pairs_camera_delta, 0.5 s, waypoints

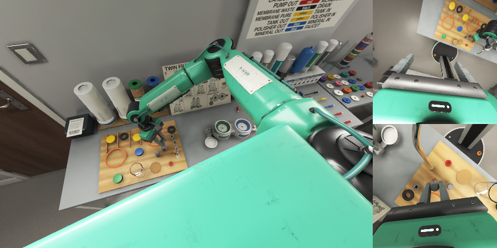R -121 88 707, 38 65 66, -44 76 -49, 21. L -418 12 230, 0 55 84, 90 -36 24, 110. Base. Head -25 57. Camera 749, 0 -55 -84

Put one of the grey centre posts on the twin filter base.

R: position x=+199 y=-57 z=+29 rotation rx=-0.4 ry=+11.2 rz=+16.9 grip=-21 | L: position x=+1 y=+0 z=+0 | base forward=+0 left=+0 turn_left=+0.0 | head pan=+0.1 tilt=-0.1
